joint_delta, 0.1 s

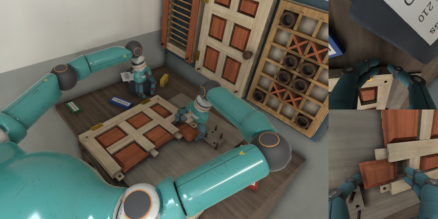R joints 132 80 -99 101 114 -66 -19, 552 -215 44, 13 26 -96, 45 85 29, 96, tips 0 -57 145, 12 56 147, -12 56 146. L joints 123 31 -78 40 -75 81 12, 692 20 39, 10 -27 -96, 91 -37 19, 18, tips 0 18 146, 12 -17 147, -12 -17 146. Torso joints 371. Base. Camera -165 -346 742, 72 24 -65, 36 -93 6

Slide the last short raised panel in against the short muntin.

R503485498495488509555500t500500500i500500500m500500500 L500500500501500500501501t500500500i500500500m500500500 B500500500
